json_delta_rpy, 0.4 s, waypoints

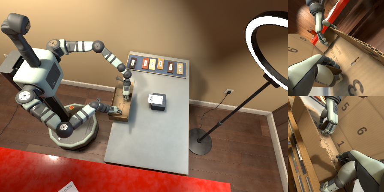R 535 -74 898, 1 -1 -100, 93 36 1, 81, tips 13 -6 103, 18 89 104, 4 90 105, -11 91 102. L 588 97 873, 2 -4 -100, -12 99 -4, 15, tips 13 -30 103, 18 -56 104, 3 -60 104, -10 -56 102. Base. Camera 756 -631 2179, -1 50 -86, 99 14 7

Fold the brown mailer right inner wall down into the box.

{"right": {"position": {"x": -4.7, "y": -20.4, "z": -5.7}, "rotation": {"roll": -0.8, "pitch": -3.5, "yaw": 15.5}, "thumb": {"thumb_x": -1.7, "thumb_y": 1.4, "thumb_z": 0.2}, "index": {"index_x": 0.0, "index_y": 0.2, "index_z": 0.3}, "middle": {"middle_x": 0.0, "middle_y": 0.5, "middle_z": 0.7}, "ring": {"ring_x": -0.9, "ring_y": -2.2, "ring_z": 0.7}}, "left": {"position": {"x": -2.7, "y": 2.5, "z": -16.5}, "rotation": {"roll": 1.1, "pitch": 0.7, "yaw": -0.2}, "grip": 0.26, "thumb": {"thumb_x": 0.0, "thumb_y": 3.0, "thumb_z": 1.0}, "index": {"index_x": 0.0, "index_y": -2.0, "index_z": 1.0}, "middle": {"middle_x": 0.0, "middle_y": -2.9, "middle_z": 1.0}, "ring": {"ring_x": -0.7, "ring_y": -0.6, "ring_z": 0.0}}}
